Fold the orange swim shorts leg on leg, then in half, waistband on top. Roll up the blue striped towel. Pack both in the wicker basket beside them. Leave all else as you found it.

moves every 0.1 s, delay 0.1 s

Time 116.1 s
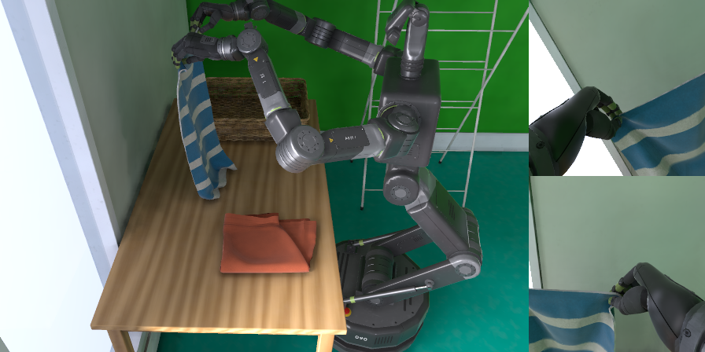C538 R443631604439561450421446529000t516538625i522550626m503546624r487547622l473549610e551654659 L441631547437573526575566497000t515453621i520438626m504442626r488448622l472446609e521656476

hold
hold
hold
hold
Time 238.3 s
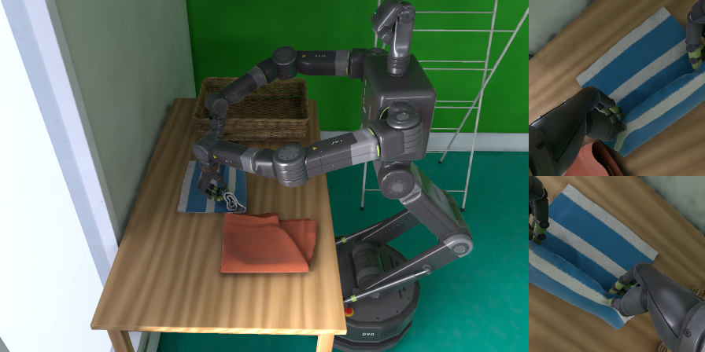C538 R463755599559580488419558494002t514536625i522552626m504554625r487549622l473549609e519677645 L462755551559580509581442491004t517466625i523448625m504448626r487453622l472451609e519689502

hold
R503495501501500501500 L503495500500500501500
R505492501501500502500 L506492500500500502500
R507488501500501503500 L508489499500499503500e502492486
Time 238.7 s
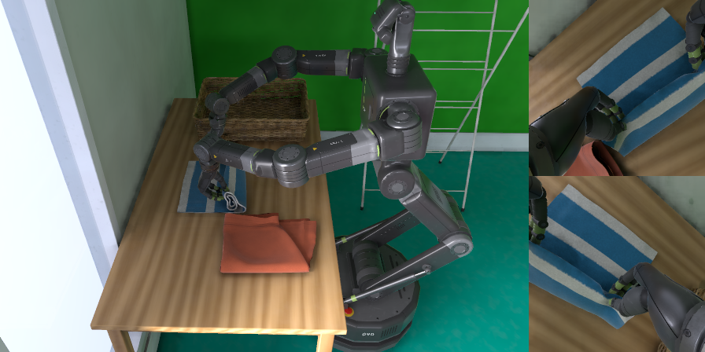C538 R463754599558581489418558494003t514536625i522552626m504554625r487549622l473549609e519677646 L462754551558581509581442491004t517466625i523448625m504448626r487453622l472451609e519688501

R509488500500501503500 L511489499500499504500
R510490500500501504500 L513490499500500504500
R512493500500500504500e503487512 L514493499500500504500
R513496501500500504500 L515496499500499504500
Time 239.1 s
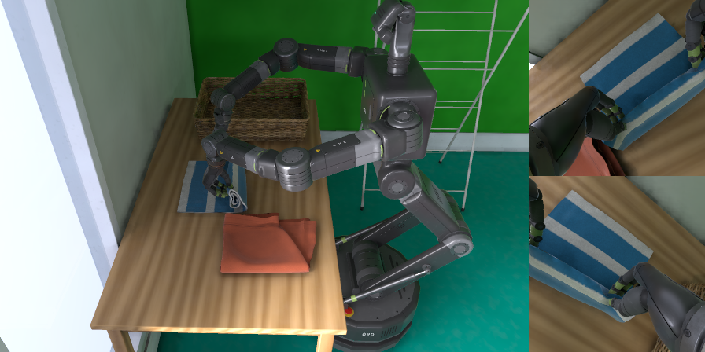C538 R466751599553584488415553496003t514536625i522552626m504554625r487549622l473549609e520672652 L466751550553584509585447492004t517466625i523448625m504448626r487453622l472451609e520685493

R514497501500500504500 L517498499500499504500
R515498500500500504500 L518499499500500504500
R516499500500500504500m500490495 L518499499501501503500
R515499501499500504500 L517500499501501503500t502463483
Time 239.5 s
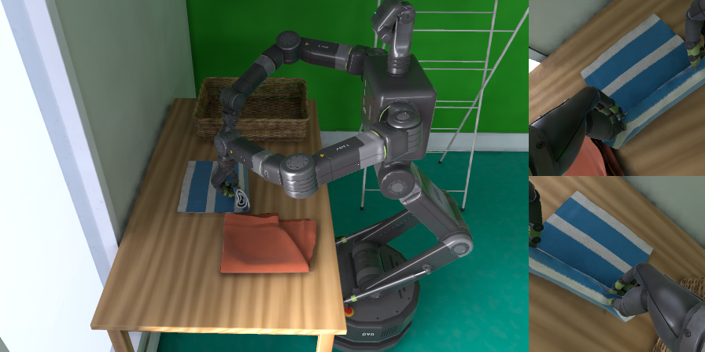C538 R472750599548587489412548496003t514536625i522553626m504554625r487549622l473549609e522667657 L473750550548587510588453492004t518466625i523447626m504447626r487453622l472451609e523685485

R514499501499499503500 L516500499501500503500
R512499501499499502500 L514499500
R511499500499500502500 L511499500501500501500
hold
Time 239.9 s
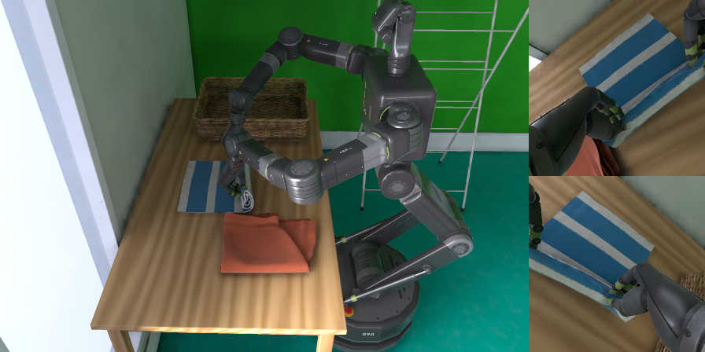C538 R476750599545588488411545494002t514536625i522553626m504554625r487549622l473549609e524665662 L478750550545589511589456492004t518466625i523447626m504447626r487453622l472451609e526685480

L503499499
hold
hold
L501499500
R501500500 L500500500
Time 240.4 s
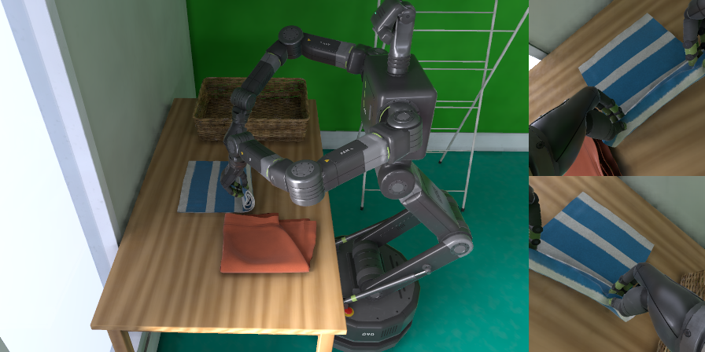C538 R477750599544589487410544495002t514536625i522553626m504554625r487549622l473549609e525664663 L479750550545589511589456491004t518466625i523447626m504447626r487453622l472451609e526686479

R499503500500499499500 L498503501500501499500
R496505500500499498500 L496505501500501498500
R495507500500499497500 L494506501500501498500
R494507500500499497500 L492506500499501497500
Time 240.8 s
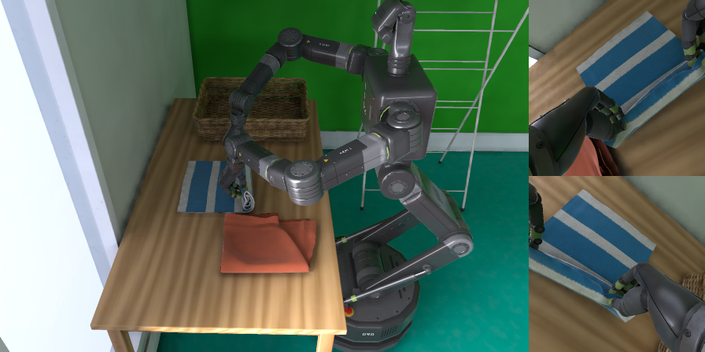C538 R476752599546588488411545494002t514536625i522553626m504554625r487549622l473549609e524666662 L478752550546588511589455490004t518466625i523447626m504447626r487453622l472451609e526686480

R493505500500499496500 L491506501499501496500e493500515
R491504500501500495500 L489505501499500495500
R491504501501500495500 L487503500499500495500
R490503500501500495500 L487503500499500494500
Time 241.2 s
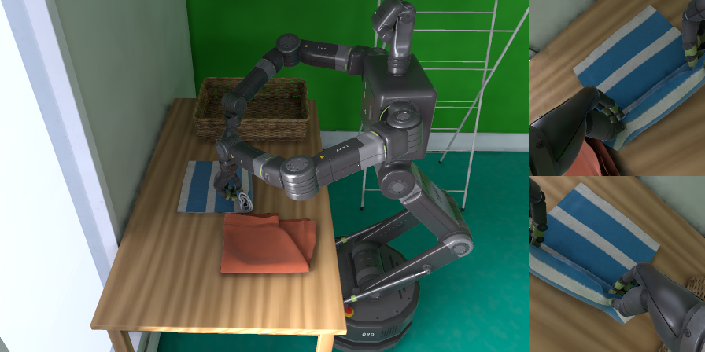C538 R473754599551585488414550493002t514536625i522553626m504554625r487549622l473549609e522670658 L474755551551586509586450490004t518466625i523447626m504447626r487453622l472451609e523687486

R489502500501501495500 L486503500499500494500
R489502500501500495500 L486503500499500495500
R490503501501500496500 L487503500499500496500
R491503501500500497500 L489502500500500497500
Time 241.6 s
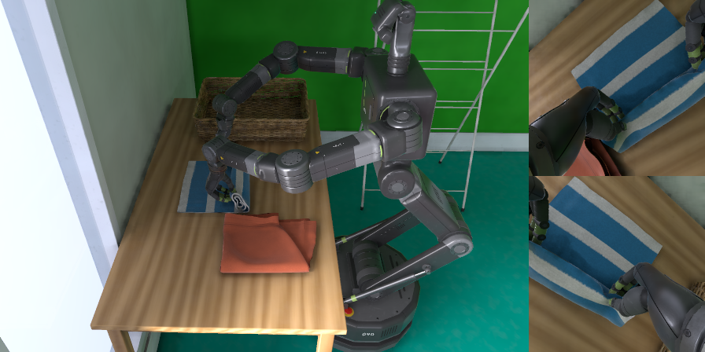C538 R468756599558581489418558494002t514536625i522553626m504554625r487549622l473549609e520675651 L467756551559581508581442491004t518466625i523447626m504447626r487453622l472451609e520688495

R491503500500500497500 L490502500500500498500
R492502500500499498500 L491502500500500499500
R493502500500499498500 L493501500500501499500
R496501501 L496500500
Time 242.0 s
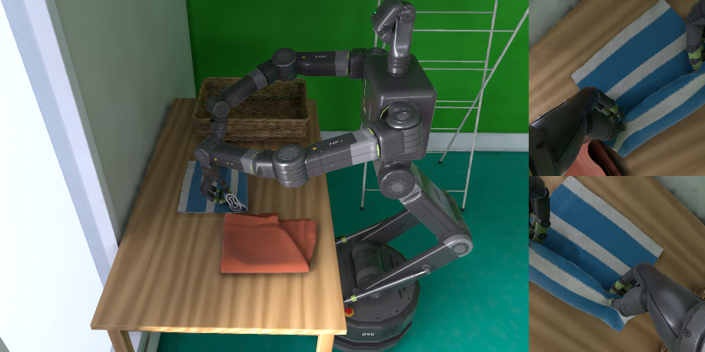C538 R465758599561578490421561494002t514536625i522553626m504554625r487549622l473549609e519679645 L463758551561579508579439491004t518466625i523447626m504447626r487453622l472451609e519689502

hold
R501499500
hold
hold
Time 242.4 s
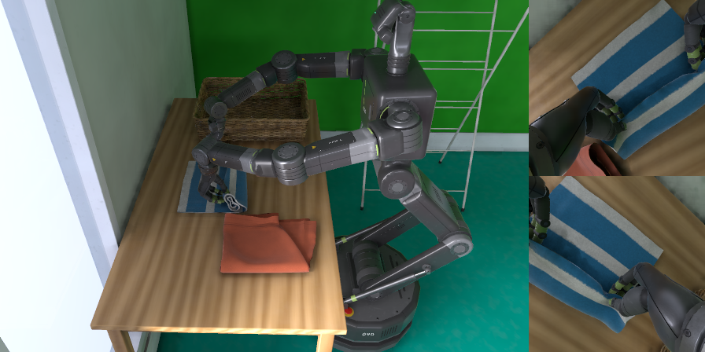C538 R463758599562578490421561494002t514536625i522553626m504554625r487549622l473549609e519680643 L462758551561578508579439490004t518466625i523447626m504447626r487453622l472451609e518690505

hold
L501499500
R503499500 L502499500 B501500500
R505499500 L504499500 B503500500
R507499500e500495504 L507499499 B506500500
R510499500 L510499498 B509500499
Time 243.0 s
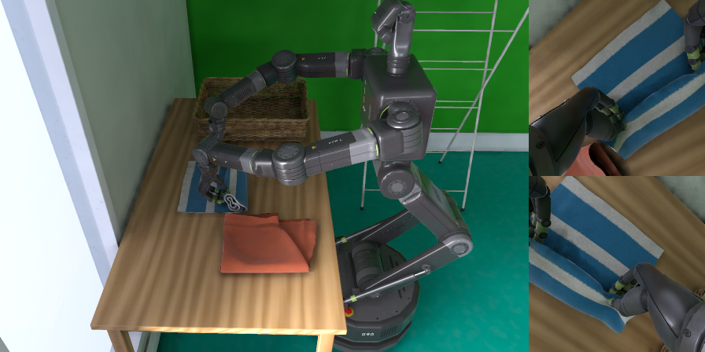C538 R464758599562578490421561494002t514536625i522553626m504554625r487549622l473549609e518680643 L462758551561579508579439490004t518466625i523447626m504447626r487453622l472451609e518690504

R512499499 L513499498 B511500499
R514499499 L515499499500499499500 B513500499
R515499499 L516499499 B514499499
R515498500 L515499498e503497487 B514499499
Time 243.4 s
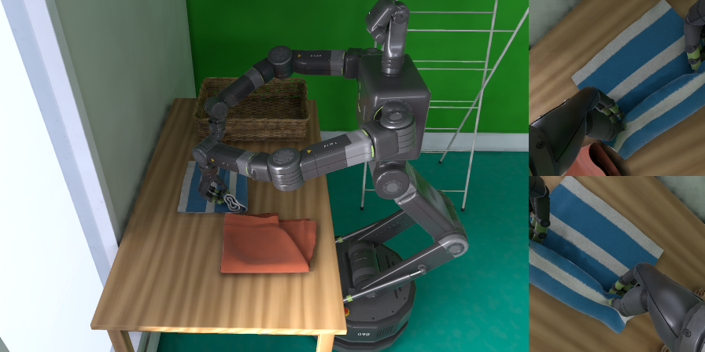C538 R464758599562578490421561494002t514536625i522553626m504554625r487549622l473549609e514677648 L462758551561578508579439491004t518466625i523447626m504447626r487453622l472451609e514690498

R515498500 L515499499 B513500499
R513498499 L513498499 B511500499
R510499498 L511498498 B508500500
R507498500 L507498499 B506500500
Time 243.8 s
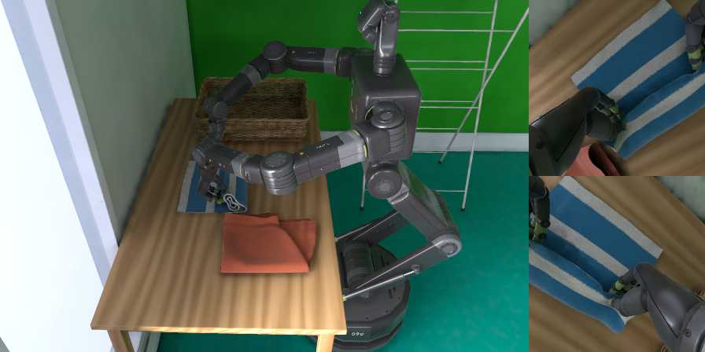C538 R463758599561578489421561494002t514536625i522553626m504554625r487549622l473549609e510675653 L462758551562578508579439491004t518466625i523447626m504447626r487453622l472451609e510689493

R505499501 L504498500
L502499500
R502499500
hold
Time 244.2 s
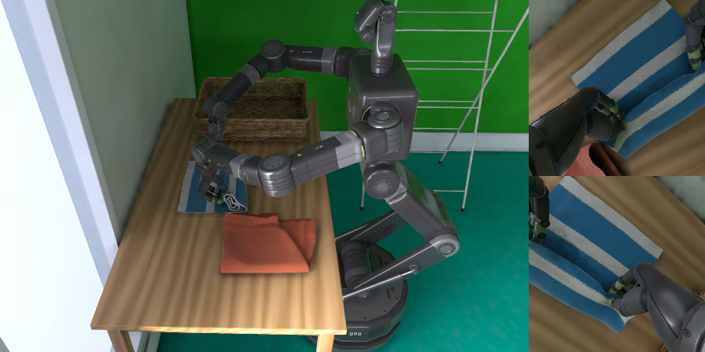C538 R464758599561578489421561494002t514536625i522553626m504554625r487549622l473549609e509674654 L462758551562578508579439491004t518466625i523447626m504447626r487453622l472451609e509689492

hold
hold
R500499500t505533485i497482492m501491496 Lt502464484l500499500
Rt503524491i498489495m501495498r501502500l499503500 L500499500t500474490i497510495m500506496r500497500l500497500
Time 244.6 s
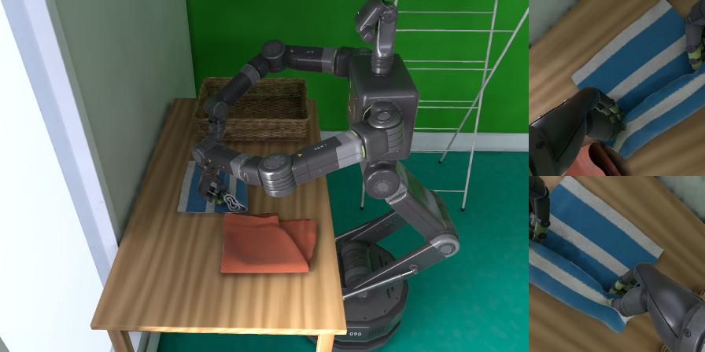C538 R464758599562578489421561494002t514536625i522553626m504554625r487549622l473549609e509674654 L462758551562578508579439491004t518466625i523447626m504447626r487453622l472451609e509689492

R500499500t502507498i499501499m500502500r500507500l499508500 Lt498491497i498499499m500497499r500491500l499489501
R500499501t501502499i499503499m500502500r501507500 L500498500t498496499i499497500l499491500
R499499501t501496499i499508499m500507500r501508499l500512500 L500498500t498502499i500493500m500492500r501494499l500491500
Rt501500500i499502499m500502500r500504500l500505500 L499498500t498498499i500498500m500497500r500496500l501497499
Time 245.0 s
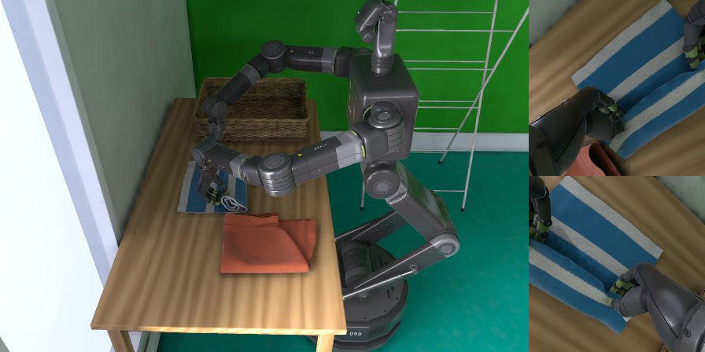C538 R463758599562578489421561494008t514535625i521558626m504557625r488555622l472556609e509675654 L462758551562578508578439491008t517466625i521443626m504443626r487445622l472442610e509689492

R500499500t501496500i499507499m500507500r500508500l500507500 L499499500t497503498i499493499m500492499r500492500l500493500
R500498500t501497499i500504499m500503500r500505500 Lt498501499i499497499m500498500r499495500l500497500
R500498500t500492499i500508499m500506500r500508500l500507500 L500499500t498507499i499492499m500495500r500492500l500493500
R498498500t500497500i501501501m500501500r500503500l500503500 L499498500t500504500i500497500m500498500r500496500l501496500
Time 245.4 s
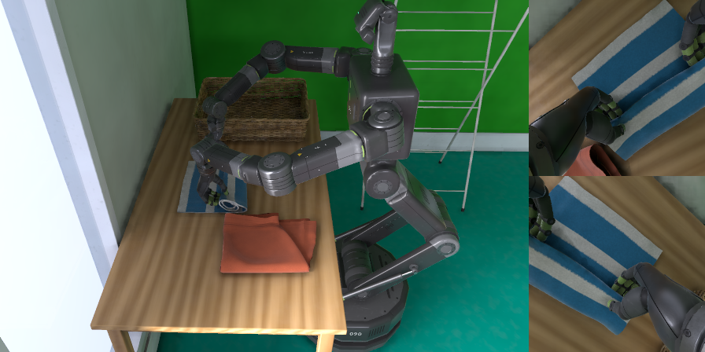C538 R463758599562578489421561494018t516531624i521564625m504563625r488563621l472564609e509675653 L461758551562578508578439491017t514468624i521436625m504436625r487438622l472436609e509689493

R492496500500500502500t500497501i500502501m500503500r500504500l500504500 L493496500500499501500t501504501m500497500r500496500l500495500
R487494500500500503500 L486494501500499503500t501502501i501500501m500498500r500497500
R485492500500500504500t500499500 L484491501500500504500r500498500l500498500
R486490500500501504500t500498500i500501500m500502500r500502500l500502500 L486490501500500504500t500502500i500498500m500498500r500498500l500498500
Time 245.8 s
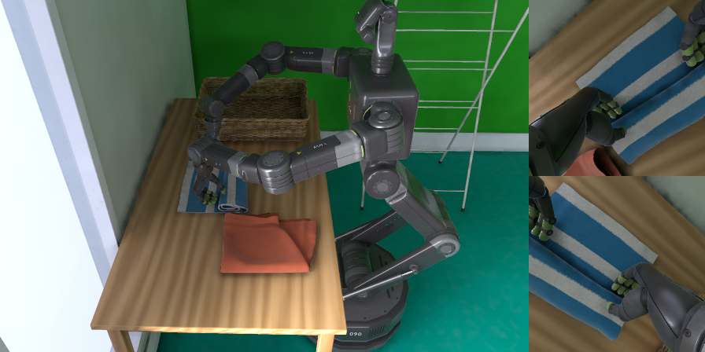C538 R458757599560580489420559494025t515527625i521567625m504567625r488567621l472569609e508675652 L457757551560579509580441491025t515473625i521433626m504433625r487433622l472431609e508689494

R492487500500501506500 L492487500500499506500
R499485500500501508500t500498500i500502500m500502500r500502500l500502500 L500486500500499508500r500499500
R504483501500501510500t500498500i500502500m500502500r500502500l500502500 L504483499501499510500t501502500i500498500m500498500r500498500l500498500
R505481501499501511500i500502500l500502500e506479517 L505481499501499511500t501502500i500498500m500498500r500497500l500498500
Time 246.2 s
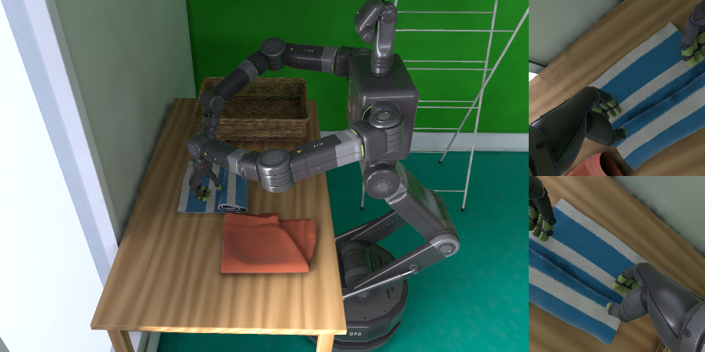C538 R455752599552585489414552495029t515525625i521569625m504569625r488569622l472571609e509672653 L454752551552585509585448492028t514475624i521431625m504432625r487431622l472429609e508686493

R506480500499501513500t500497500i500503500m500503500r500503500l500503500e508477518 L506480499501499513500t500503500i500497500m500497500r500497500l500497500
R506481500499501515500t500498500i500502500m500502500r500502500e509475517 L507481500501499515500t500502500
R507484500499501515500t500496500i500504500m500504500r500504500l500504500e509479515 L507484500501499515500t500504500i500496500m500496500r500497500l500496500e509490478
R508488500499502515500t500498500i500502500m500502500r500502500l500502500 L508488500501498515500t500502500i500498500m500498500r500498500l500498500
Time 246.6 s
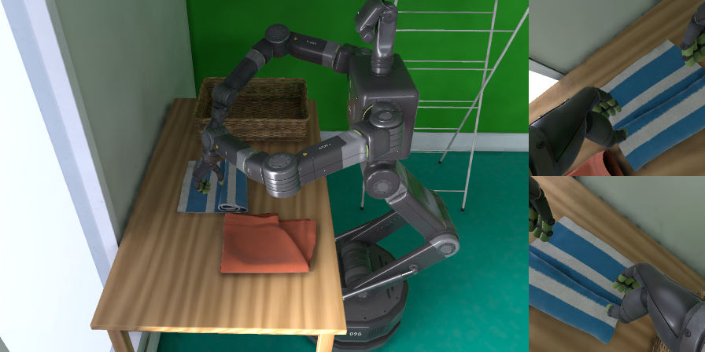C538 R456746599536592487407536496034t515523625i521571625m504571625r488572622l472574609e512662661 L455746551537592511593464492034t515477624i521429625m504429625r487428622l472426609e511682483

R510493500500501515500t500496500i500504500m500504500r500504500l500504500 L509493500501499515500t500504500i500496500m500496500r500496500l500496500
R511497500500501515500t500498500i500501500m500502500r500501500l500501500 L511497500501499515500t500502500i500498500m500498500r500498500l500498500
R512500500500501514500t500495500i500504500m500504500r500504500l500504500 L512500500501499514500t500505500i500496500m500496500r500496500l500496500
R514500500499501513500t500498500i500501500m500501500r500501500l500502500 L514500500501499513500t500502500i500499500m500498500r500498500l500498500
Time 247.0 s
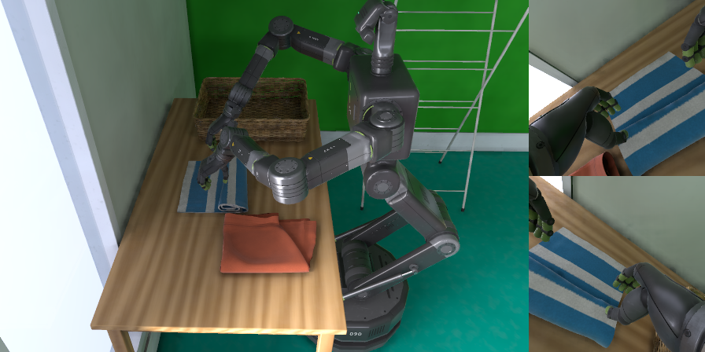C538 R459743599513598487401513498041t515519625i521575625m504575626r488576622l473577609e515656666 L458743551513598513599487494042t515481624i521424625m504425625r487424622l472422609e515681475

R515501500500500513500t500496500i500504500m500504500r500504500l500504500 L515502500501500513500t500504500i500496500m500496500r500496500l500496500
R515502500500500513500t500498500i500502500m500502500r500502500l500502500 L516502500500500512500t500502500i500498500m500498500r500498500l500498500
R516503500499500512500t500496500i500504500m500504500r500504500l500504500 L516503499500500511500t500504500i500496500m500496500r500496500l500496500
R516504500499500511500t500498500i500502500m500501500r500502500l500501500e503513508 L515504500501500511500t500502500i500498500m500499500r500498500l500499500
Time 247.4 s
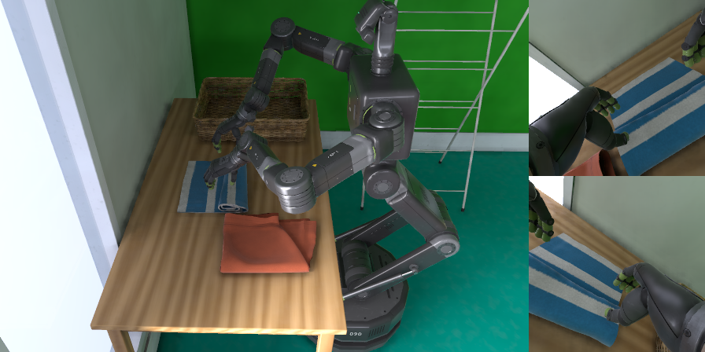C538 R465744599494599486400494498048t515515625i521578625m504579626r488579622l473581609e517660671 L463744551495599514600506494049t515485624i521421625m504421626r487421622l472418609e519684470

R514505500500500510500t500496500i500504500m500503500r500504500l500503500 L514505499501500510500t500504500i500497500m500497500r500497500l500497500
R513505500500500509500t500498500i500502500r500502500 L514505500501500509500t500502500e507508495
R512504500500500507500t500497500i500503500m500503500r500503500l500503500 L512504500500500507500t500503500i500498500m500497500r500497500l500498500
R511504500499500506500 L511504500500500506500r500498500
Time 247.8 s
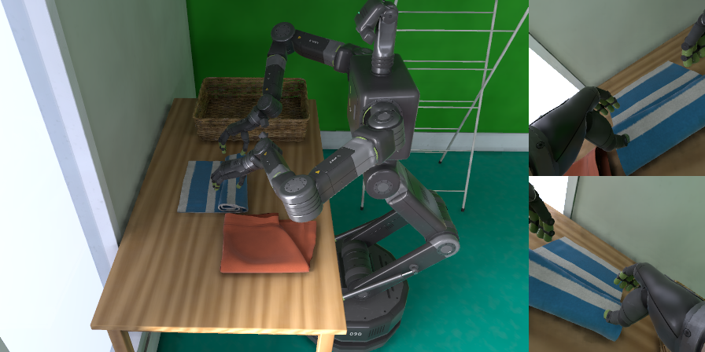C538 R469745599482597486402482498055t515512625i521582626m504581626r488582622l473585609e519665674 L468745551483597515598518495055t515488624i521418625m504418626r487418622l472415609e523689467

R507503500i500501500r500501500 L507503500i500499500
hold
hold
hold
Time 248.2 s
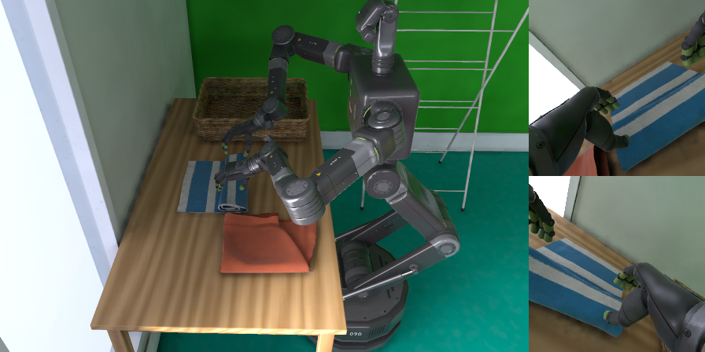C538 R472747599477596485403476498058t515510625i521583626m504583626r488584622l473586609e519668675 L470747551478596515597523495058t515490624i521417625m504416626r487416622l472414609e524691466

R502502500500500501500l500499500 L502502500500500501500t500499500i500501500m500501500r500501500l500501500
R504506500500500502500t500501500m500499500r500499500 L503505500t500497500i500503500m500503500r500503500l500502500
R506509500500501502500t501505500i500497500m500498500l500499500 L504509500t501493500m500502500l500502500
R506511500500501502500t500502500i500498500r500498500l500499500 L504509500501500500500t500498500m500502500
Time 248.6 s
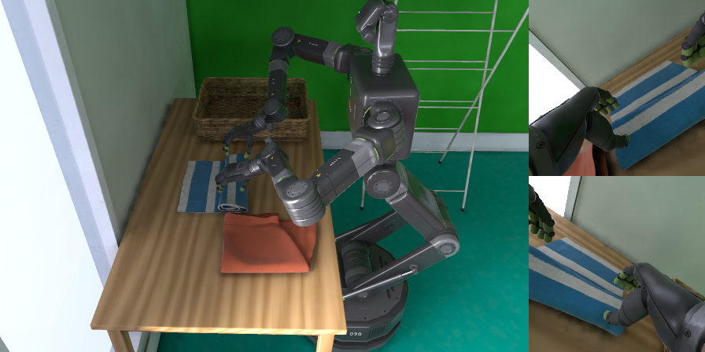C538 R472748599476596485403475498058t515510625i521583626m504583626r488584622l473585609e519670675 L471748551477596515597524495056t515489624i521418625m504417626r487417622l472416610e524692466

R506513500500500502500t501505500i500497500m500498500l500499500 L505512500t500496500i500503500m500502500r500503500l500503500
R506514501500500503500t500500499i500499500m500499500r500498500l500499500e498511496 L505513499t501488498i500508499m500505499r500504500l500505500
R507514501500500503500t500499500l500499500e499513497 L505513500t500497500i500504500m500504500r500504500l500503500
R507514500500501503500t499500500m500499500l500499500e501518500 L505513500t500492499i500504500m500504500r500504500l500504500
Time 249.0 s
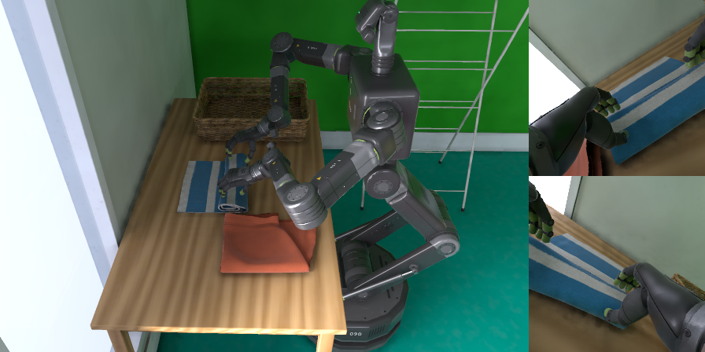C538 R474754599472595485404471499051t515514624i521580626m504581626r488582622l473584609e519675675 L472754551477596516597524495041t516479624i521425625m504422625r487422622l472420610e526695466

R507514501500501502500t500500501i500499500r500499500l500499500e503520501 L504512500t499503500i500500501m500501500r500502500l500501500
R506512500500500502500t500501500r500499500 L504511499t500498500i500502500m500501500r500503500l500503500
R505509500500500502500l500499500 L504509499t501492499i500505499m500503499
R504508500t500503500i500497500m500497500r500497500 L503507500500500501500t500499501i500503500m500505500r500504500l500504500
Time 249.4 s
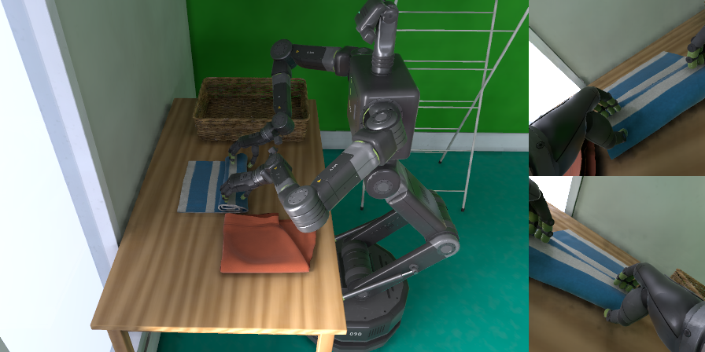C538 R477760599469594485405468499051t515514625i521580626m504580626r488580622l473583610e519682674 L474759550477596516597524495038t515478624i521426625m504424625r487425622l472423610e526698467

R502504500500500501500t500504500m500498500r500494500l499493500 Lt500492498i500506499m500503499r500506500l500506500
R499501500500500502500t501513498i500493499m500496499r500494500 L500501500500500502500t501482495i500512498m500506499r500507500l500507500
R498499500t500503500i500496500m500496500r500497500l500498500 L499500500501499503500t503473491i500516496m500508498r500506500
R498498500500501501500t500507499i500495500m500497500r500495500l500496500 L499499500501499503500t502478492i499513496m500508498l500504500
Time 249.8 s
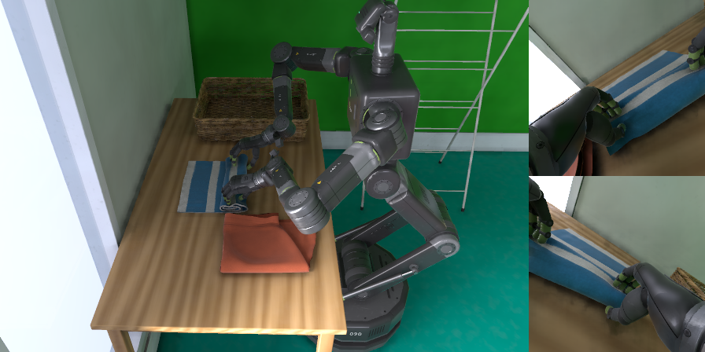C538 R477762599467593486406466499038t515522624i521575625m504576625r488575622l472576610e519685674 L474761550475595516596526495016t516464621i521436624m504430624r487431622l472430610e527700467

R498498500500501501500t501517496i500490498m500493499r500494500l500495500 L499499500500499503500i499510497m500507499r500505500l500504500
R498498500t503530490i500483496m501490497l500494500 L499500500500500503500t500491497i499509498r500505500l500505500
R498499501500500501500t503527491i500484496m501490498r500495500l500495500 L499500500500500503500t501492498r500505500
R498498501500500502500t502518493i499487497m500492498r500495500l500495500 L499499499500500503500t501491497i500510498m501503500l500503500e499499500
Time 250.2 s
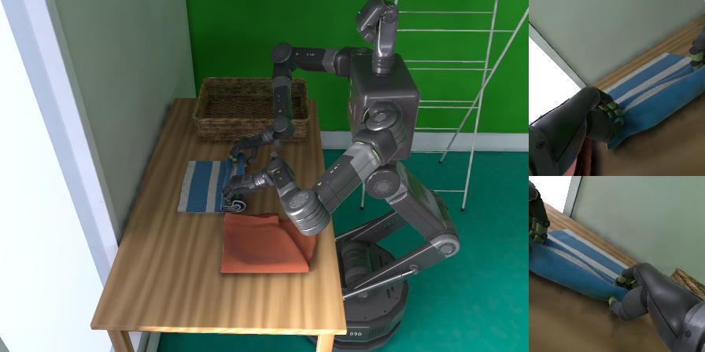C538 R476761599466593486406465500013t516539620i521565624m504568624r488570622l472571610e519685674 L473760551471594517595530496004t517457620i520439624m504437623r487437622l472435610e528701467

R498499501t502516494m500493499r500495500l500495500 L499500499500499502500m501503500r500504499l500503500
R498499500500500501500t502517493i499486496m500492498r500495500l500495500 L498500499500499502500t501489495i500512496m500504499l500503500
R498498500500500501500t502518492i500485495m500492498r500495500l500496500 L498500500500499503500t501487495i500512496m500504499r500504500l500503500
R498498500t502519492i500484495m500492498r500495499l500496500 L499500500500499503500t501484493i499514495m500505498r500503500
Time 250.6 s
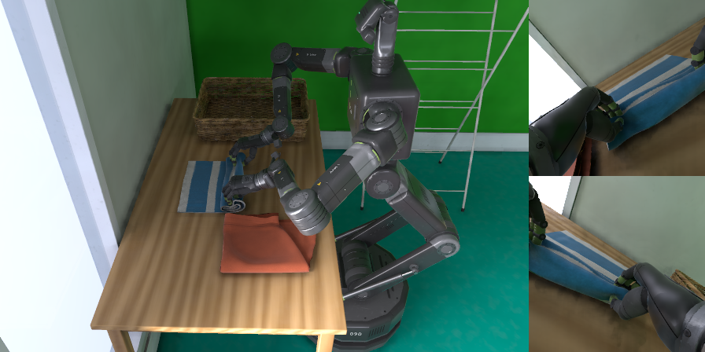C538 R474761599464592486407464500010t517540621i521564624m504565624r488565622l472565610e519685674 L472760550468593517594533497003t517457620i521440625m504439624r487440622l472439610e527701467

R497499501500500502500 L499500499500499503500t501482492i499515495
R497499501t502520491 L498500499500500503500t501481491i499516494m500506498r500502499l500502500
R498499501500501501500t502521491i499483495m500492498r500496500l500498500 L498500499500500503500t502480491
R498498500499501501500 L499500499500499502500i499517493m500506498r500502500
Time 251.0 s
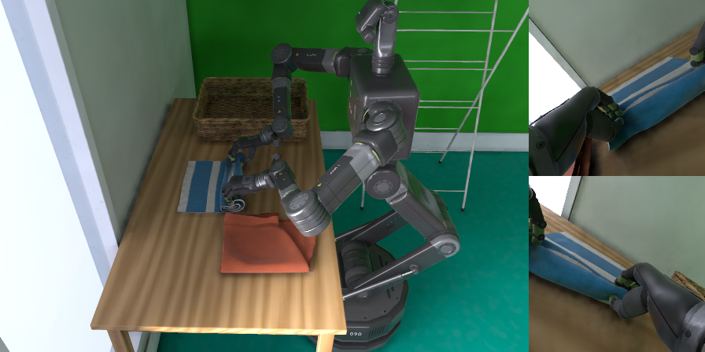C538 R473761599462592486408462500009t517540621i521564625m504564624r487562622l472562610e519686674 L471760551464592517593537497001t517456621i521440625m504440624r487442622l472441610e528702467

Ri499482494m501491497 L499500499m500507498r500502500l501501500
Rt502522490i499481494r500496499l500498500 L499500500500500501500t502480490r500503500l501501500
Rt502523490m501491497 Li500518494
Li500518493l500501500
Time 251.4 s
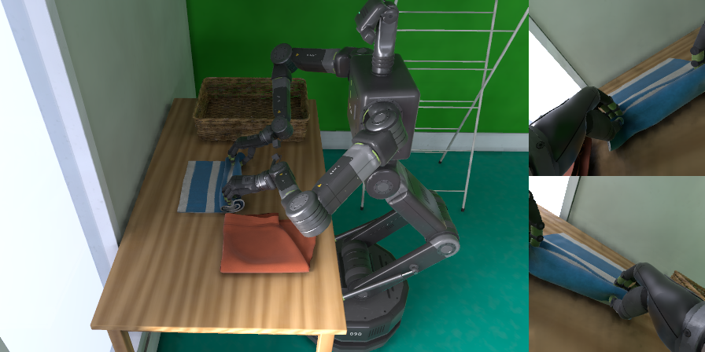C538 R473760599462591485408461501009t517539622i521564626m504563625r487560622l472560610e519686674 L471760551462591517592539497000t517456621i520440625m504441624r487444622l473443610e528703467

Rt502524489i499481493m500491496r500496499l500499500
Ri499480493m500490496l500498500 Lt501481491i498517494r500502500l500502500
Lt501482492i498516494
R500499500501500499500 L500499499500500499500t500483493
R500497500501500497500r501496499e498492499 L500497499500500497500
R499495500500499495500t502525488e498488500 L499495499499500495500i499516494r501502499
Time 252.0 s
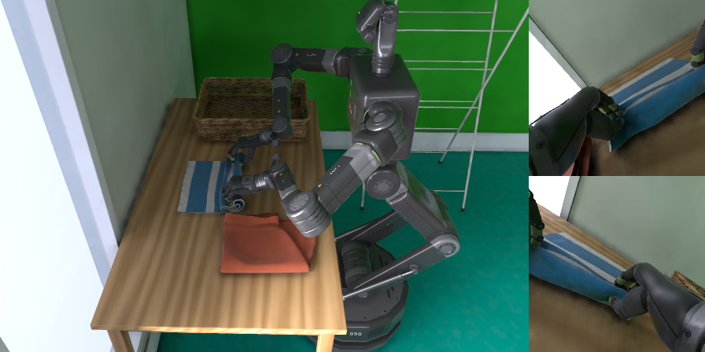C538 R473760599463592486407462501008t517539622i521563626m504562625r487559622l473557610e519686674 L471760551463591517592538497000t517456622i521441626m504442624r487445622l473445610e528703467

R499494500500499494500 L499493499499500494500t501484493m501506498
R499493501501499493500 L499492500499500493500t501483492l500501500
R499492500501500493500 L498491500499500492500
R498491500500500492500 L498491500499501491500t501478489i498519493m500507497r500501500
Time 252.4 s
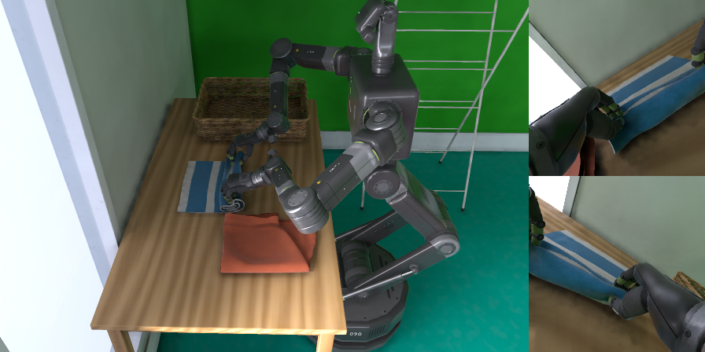C538 R472758599471595486404471499009t517539622i521563626m504561625r487558622l473557610e519681674 L471758550471594516595529497000t517457622i522441626m504442625r488447622l473445610e527699467

R498492500500499491500 L499491500499501491500t502476488i498520492
R497492500500499490500i499480493m501490496 L498491500499501490500m500507497
R497493500501499489500t502526488e497480496 L497492500499501489500i500520492m501507497r500501500
R496493500501499489500e496479494 L496493500499501489500t503475487l500501500
